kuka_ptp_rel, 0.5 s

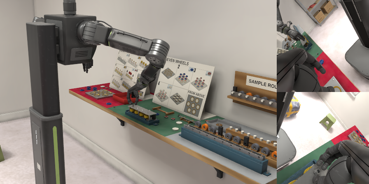R joints 72 53 -112 110 102 -40 -67, 347 -136 78, 1 -3 -100, -33 94 -3, 19, tips 13 24 105, 20 55 105, 6 55 106, -8 34 55, -18 32 49. L joints 87 94 -112 113 121 -65 -94, 313 357 181, 0 0 -100, 14 99 0, 18, tips 13 -18 104, 13 -61 106, 6 -37 62, -8 -34 55, -18 -33 50. Torso joints 825. Base. Camera -703 -1614 640, 57 78 -27, 81 -59 1

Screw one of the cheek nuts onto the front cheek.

R: PTP_REL {A1 6.63, A2 -18.45, A3 -7.75, A4 -10.04, A5 1.18, A6 -25.57, A7 -39.92}
R: GRIP(18.8)
R: SET_little({little_x -0.3, little_y 1.1, little_z 1.1})
L: PTP_REL {A1 0.00, A2 0.08, A3 -0.01, A4 0.05, A5 -0.02, A6 0.01, A7 -0.03}
L: GRIP(17.8)
